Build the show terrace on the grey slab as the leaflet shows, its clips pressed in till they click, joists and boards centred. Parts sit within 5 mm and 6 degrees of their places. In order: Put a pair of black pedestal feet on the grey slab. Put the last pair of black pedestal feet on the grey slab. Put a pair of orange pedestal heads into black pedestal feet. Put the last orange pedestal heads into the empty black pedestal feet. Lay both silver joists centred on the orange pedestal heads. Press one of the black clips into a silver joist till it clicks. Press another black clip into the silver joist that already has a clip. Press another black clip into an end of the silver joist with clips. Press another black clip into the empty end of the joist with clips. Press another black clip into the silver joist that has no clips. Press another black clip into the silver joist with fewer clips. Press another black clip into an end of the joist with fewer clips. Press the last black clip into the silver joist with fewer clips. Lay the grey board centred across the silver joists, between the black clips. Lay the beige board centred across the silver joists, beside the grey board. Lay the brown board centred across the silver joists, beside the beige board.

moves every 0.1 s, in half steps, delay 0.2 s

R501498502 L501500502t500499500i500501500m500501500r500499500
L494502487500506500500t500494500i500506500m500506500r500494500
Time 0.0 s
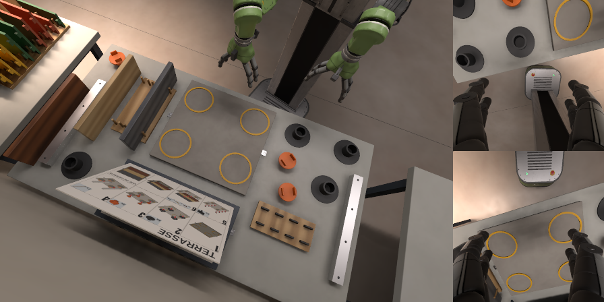C570 R520670392500600500579500439126t518426647i518574647m482574647r482426647e554626459 L603664374500600500421500561126t518574647i518426647m482426647r482574647e649629429

L486508464500516500500t500488500i500512500m500512500r500488500
L480512442500526500500t500489500i500511500m500511500r500489500
L476516428500532500500t500491500i500511500m500511500r500489500
L477518427498536501500t500494500i500511500m500511500r500489500
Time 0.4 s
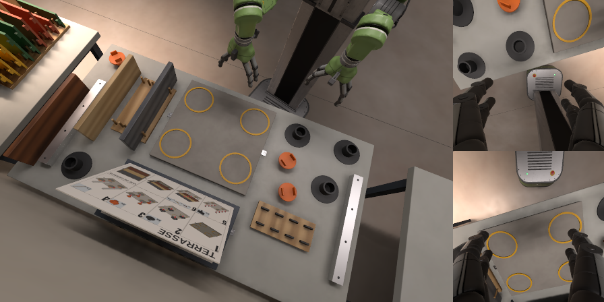C570 R520670392500600500579500439126t518426647i518574647m482574647r482426647e554626459 L601665369500600500427500568113t518565647i518435647m482435647r482565647e646630426

R501500502 L486518433498538501500t500495500i500511500m500511500r500489500e468516449
L494518442498538501500t500495500i500511500m500511500r500489500e477508460
L500518448498538501500t500493500i500511500m500511500r500489500e484506467
Re499498498 L508518457498538501500t500492500i500511500m500511500r500489500e490510473
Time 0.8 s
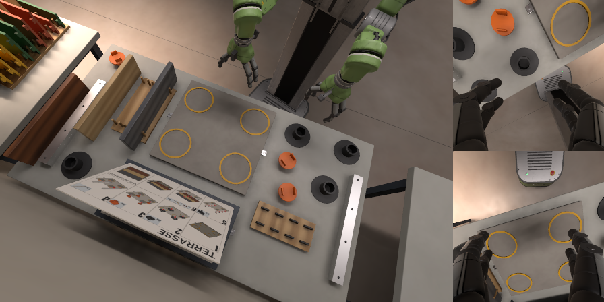C570 R520670392500600500579500439126t518426647i518574647m482574647r482426647e554626459 L596669353500600501447499585091t518556647i518449647m482449647r482551647e638633414

L517518463498538501500t500492500i500510500m500510500r500490500e495508482
L524518471498536501500t500491500i500505500m500505500r500495500e502508489
L528518477497536499500t500491500i500503500m500503500r500497500e507506496
L533520484497538499500t500501500e509504504
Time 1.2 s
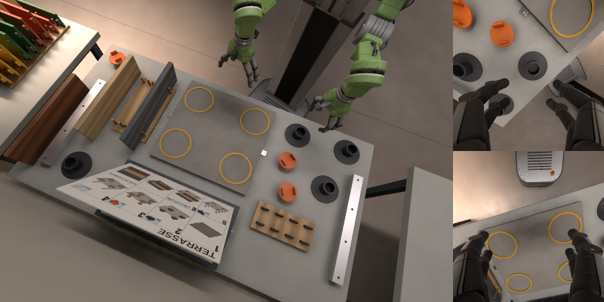C570 R520670392500600500579500439126t518426647i518574647m482574647r482426647e554626459 L599674343500600501477499597067t518545647i518462647m482462647r482538647e635634407

Re499496498 L537518488498538501500t500495499i500513498m500513498r500487498e511508502
L542518492500538500500t500497500i500501500m500501500r500499500
L546518494500538500500t500495500i500498500m500498500r500502500
L547518496500536500500
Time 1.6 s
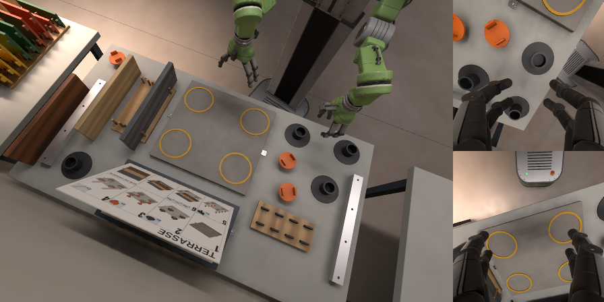C570 R520670392500600500579500439126t518426647i518574647m482574647r482426647e554626459 L607679339500600500505500600054t518539647i518469646m482469646r482531646e637636407

L548520498499536498500
L548520498499538498500
L549518500500538500500
L549518500500538500500
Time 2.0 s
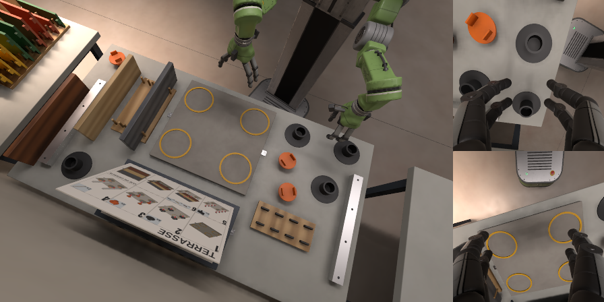C570 R520670392500600500579500439126t518426647i518574647m482574647r482426647e554626459 L618683338500600500533500594058t518537647i518464647m482464647r482536647e640641409

L548520498499538498500
L547520496499536498500
L544518496500536500500
L543518494500538500500
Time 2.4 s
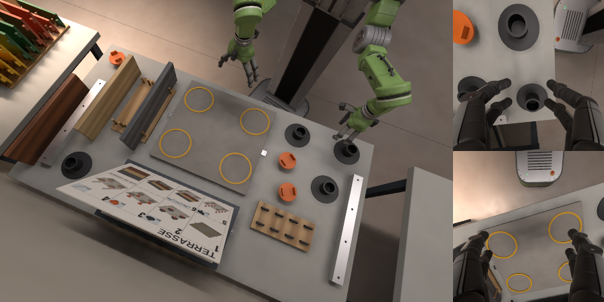C570 R520670392500600500579500439126t518426647i518574647m482574647r482426647e554626459 L628688337500600500558500582058t518537647i518464647m482464647r482536647e642645411

L542518492499538498500
L541518490499536498500
L539520487500536500500
L536518486500538500500
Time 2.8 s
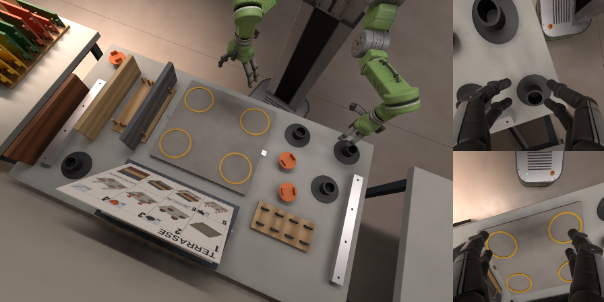C570 R520670392500600500579500439126t518426647i518574647m482574647r482426647e554626459 L638692335500600500578500562058t518537647i518464647m482464647r482536647e643649410

L535518485499538498500
L533518484497536499500
L529518482497534499500
L524514485499530498500
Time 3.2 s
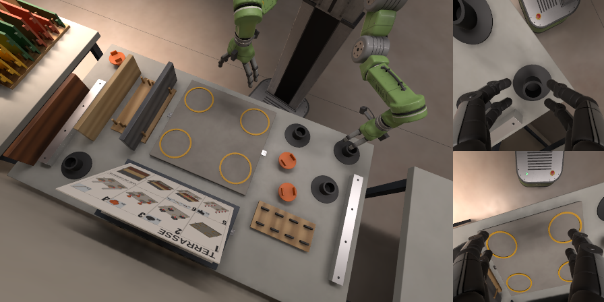C570 R520670392500600500579500439126t518426647i518574647m482574647r482426647e554626459 L644696332500600500591500541058t518537647i518464647m482464647r482536647e644651407

L519508488500522500500
L510504494500514500500
hold
L501500502
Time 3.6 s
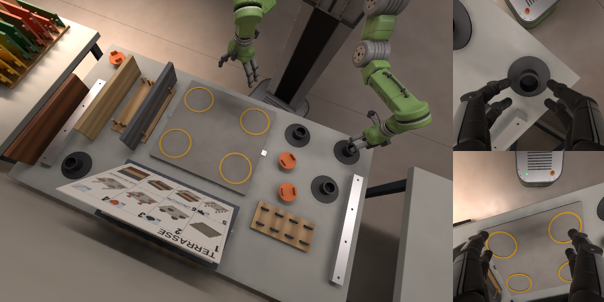C570 R520670392500600500579500439126t518426647i518574647m482574647r482426647e554626459 L649699328500600500598500521058t518537647i518464647m482464647r482536647e646653404

hold
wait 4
L499496503
hold
hold
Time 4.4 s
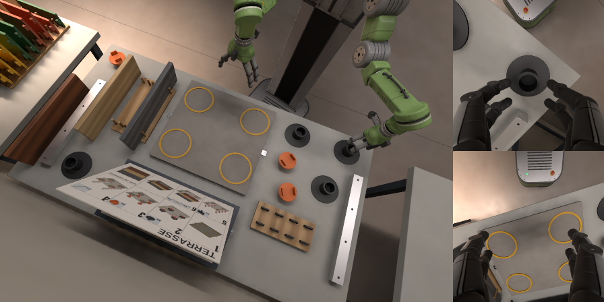C570 R520670392500600500579500439126t518426647i518574647m482574647r482426647e554626459 L650699328500600500598500521058t518537647i518464647m482464647r482536647e646653404

L499502503
L499518503500502500500
L498534504
L499548503
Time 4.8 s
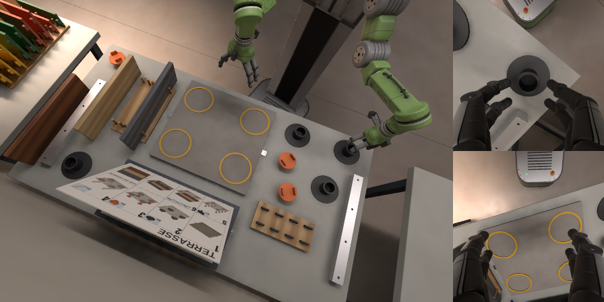C570 R520670392500600500579500439126t518426647i518574647m482574647r482426647e554626459 L649699328500600500598500521058t518537647i518464647m482464647r482536647e646653404

L499554503
L500546504
L501532502
L501516502
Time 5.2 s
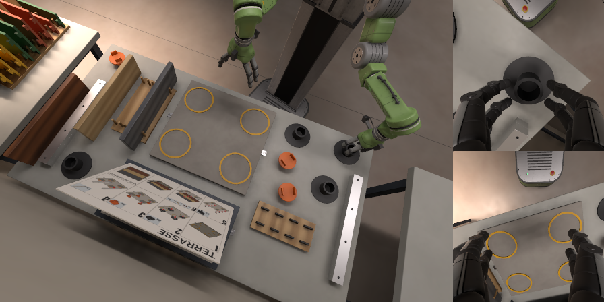C570 R520670392500600500579500439126t518426647i518574647m482574647r482426647e554626459 L649709328500600501598500520058t518537647i518464647m482463647r482536647e645655405

hold
hold
Rt500503500i500498500m500498500r500502500 Lt500497500i500503500m500503500r500497500
Rt500508500i500492500m500492500r500508500 L499498503t500495500i500505500m500505500r500495500
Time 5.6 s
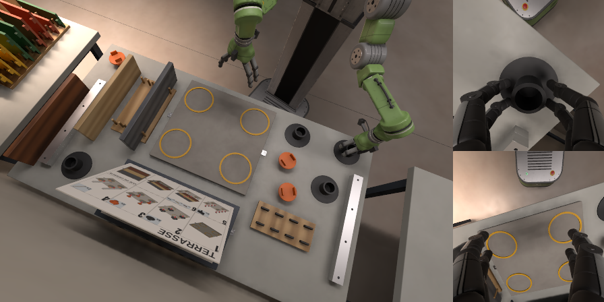C570 R520670392500600500579500439126t518426647i518574647m482574647r482426647e554626459 L649714328500600500598500520058t518537647i518464647m482463647r482536647e645656405

Rt500512500i500488500m500488500r500512500 Lt500495500i500505500m500505500r500495500
Rt500510500i500489500m500489500r500511500 Lt500495500i500505500m500505500r500495500
Rt500507499i500490499m500490499r500510499 Lt500494500i500505500m500505500r500495500
Rt500505500i500489500m500489500r500511500 Lt500494500i500505500m500505500r500495500
Rt500505500i500489500m500489500r500511500 Lt500494500i500505500m500505500r500495500
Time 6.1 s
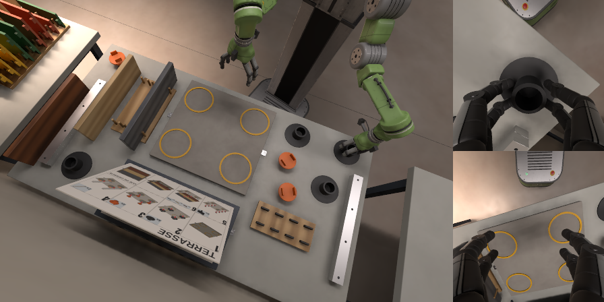C570 R520670392500600500579500439108t518438647i518562647m482562647r482438647e554626459 L649714328500600500598500520047t518532647i518468647m482468647r482532647e645656405

Rt500506500i500488500m500488500r500512500 Lt500497500i500501500m500505500r500499500
Rt500508500i500489500m500489500r500511500 Lt500494498i500509498m500508498r500492498
Rt500508500i500489500m500489500r500511500 Lt500488496i500518495m500517495r500483495
Rt500509500i500495500m500495500r500505500 Lt500483493i500525491m500524491r500475491
